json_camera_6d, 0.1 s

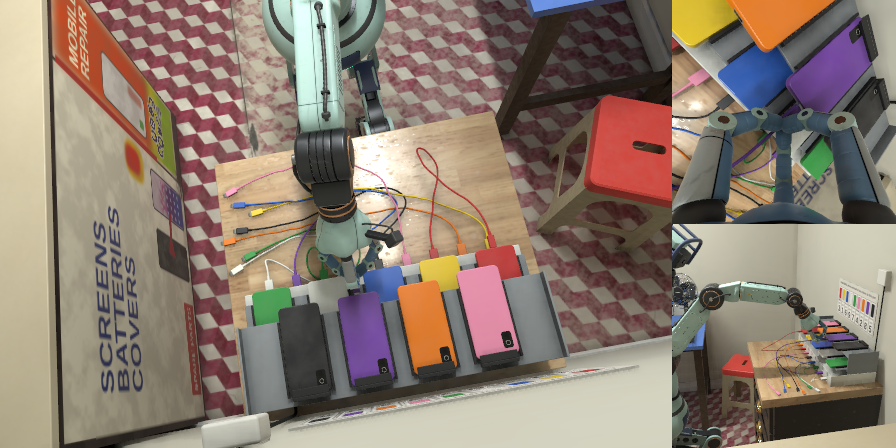R 31 92 929, 19 75 64, -84 46 -30, 0, tips 0 -10 133, 6 2 131, -7 4 133. Base. Camera 1054, -7 -28 -96
{"arm": {"position": [0.031, 0.092, 0.929], "rotation": [0.513, 0.479, -0.712, -0.838, 0.459, -0.295], "gripper": 0.000, "thumb": [0.000, -0.010, 0.133], "index": [0.006, 0.002, 0.131], "middle": [-0.007, 0.004, 0.133]}, "base": [0.000, 0.000, 0.000]}

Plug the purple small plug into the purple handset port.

{"arm": {"position": [0.032, 0.100, 0.928], "rotation": [0.513, 0.478, -0.713, -0.838, 0.458, -0.296], "gripper": 0.000, "thumb": [0.000, -0.003, 0.128], "index": [-0.001, 0.000, 0.126], "middle": [0.003, -0.002, 0.126]}, "base": [0.000, 0.000, 0.000]}
